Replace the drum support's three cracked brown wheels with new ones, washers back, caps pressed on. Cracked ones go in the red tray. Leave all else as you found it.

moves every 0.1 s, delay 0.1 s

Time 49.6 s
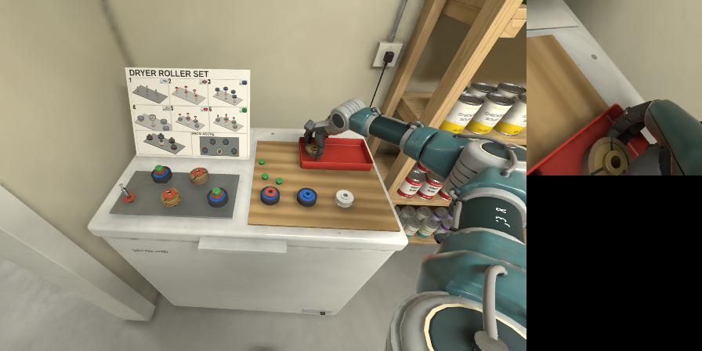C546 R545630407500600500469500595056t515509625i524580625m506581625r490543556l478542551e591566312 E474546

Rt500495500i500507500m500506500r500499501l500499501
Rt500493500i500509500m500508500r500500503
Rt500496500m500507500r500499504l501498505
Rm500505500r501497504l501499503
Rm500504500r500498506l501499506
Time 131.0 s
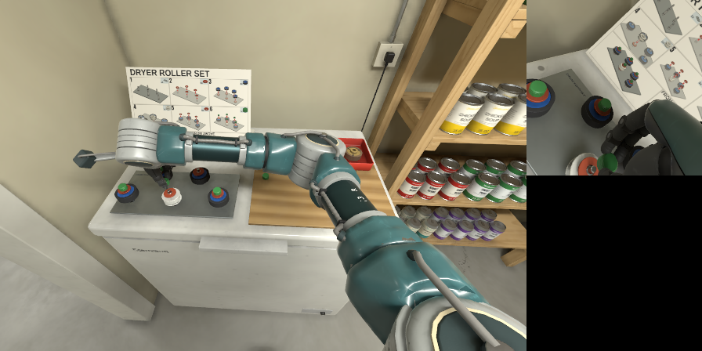C546 R434611350498600500469499595013t515533624i524560625m506560625r490542556l478542551e526575331 E474546

R500517499
R499513499
R499511499
R499508499
hold
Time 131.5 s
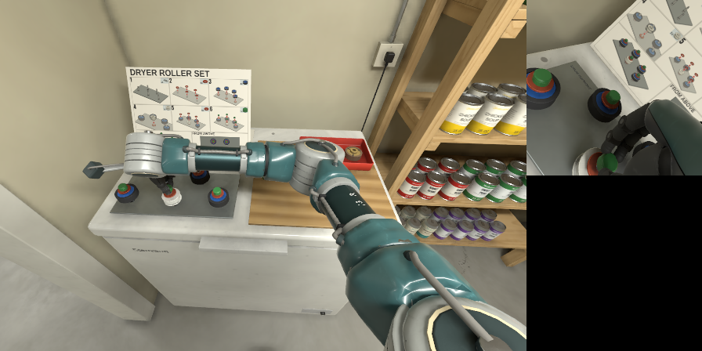C546 R434618350498600500469499595013t515533624i524560625m506560625r490542556l478542551e526579330 E474546

hold
hold
R500504498t502524491i497486495m500488495r500501500
R500507499t502526490m500487495
R500509499i497485494
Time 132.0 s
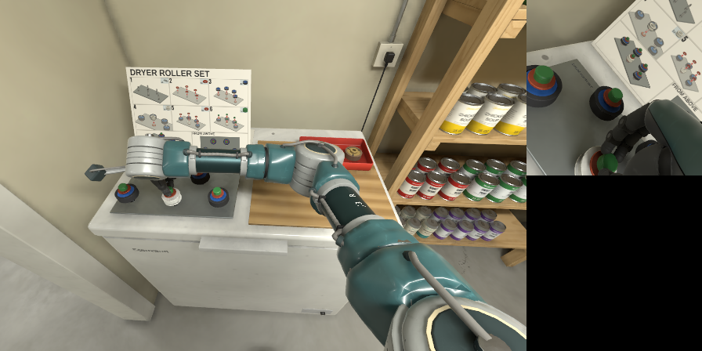C546 R434619350498600500469499595013t515532624i524560625m506560625r490543556l478542551e526580330 E474546

R500511499t502527489
R500510499
hold
R500504499
R500500499e501496501
